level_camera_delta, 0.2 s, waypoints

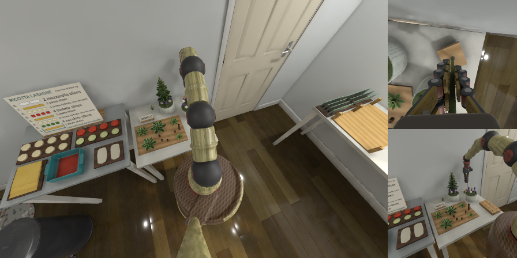R -60 791 899, 0 100 0, 87 0 49, 6. Base. Camera 960, 0 86 51, 100 0 0

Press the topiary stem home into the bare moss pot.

R501435493500500500494 B500500500
